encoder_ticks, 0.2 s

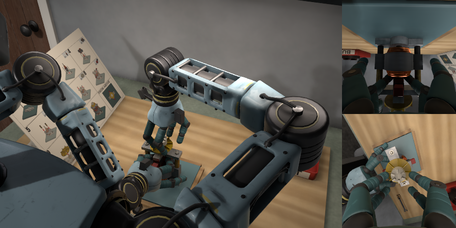R joints 100 35 -97 104 -82 87 -88, 448 -99 188, 0 0 -100, 92 -40 -1, 40, tips 18 -28 131, 19 28 131, -19 28 131, -19 -28 131. L joints 98 -15 -129 106 -147 90 -132, 441 -80 100, 89 -5 -45, 6 100 0, 112, tips 18 71 129, 19 -70 129, -19 -18 131, -19 16 131. Torso joints 754. Base. Camera -116 -324 780, 72 27 -64, 34 -94 -1
3184,2446,949,3227,1114,3040,1044,40,18,-28,131,19,28,131,-19,28,131,-19,-28,131,3163,1879,583,3251,373,3071,542,112,18,71,129,19,-70,129,-19,-18,131,-19,16,131,754,0,0,2048

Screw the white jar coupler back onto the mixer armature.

3167,2433,965,3188,1104,3055,594,39,18,-28,131,19,28,131,-19,27,131,-19,-27,131,3159,1880,581,3247,375,3063,540,112,18,71,129,19,-71,129,-19,0,125,-19,-1,124,753,0,0,2048
